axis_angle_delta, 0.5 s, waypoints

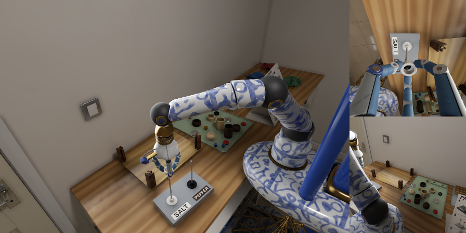R 349 463 222, 0 0 -100, 81 -58 0, 28, tips 0 -20 146, 21 12 146, -19 11 146. Base. Camera -47 794 812, 59 -58 -56, -72 -69 -6

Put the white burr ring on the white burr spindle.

position: -0.8 0.6 -9.9; rotation: -0.58 -0.82 -0.01 18.5; gripper: 1.4; thumb: 0.0 1.3 -0.6; index: -1.7 -1.0 -0.8; middle: 1.6 -0.9 -0.9
base: 0.0 0.0 0.0
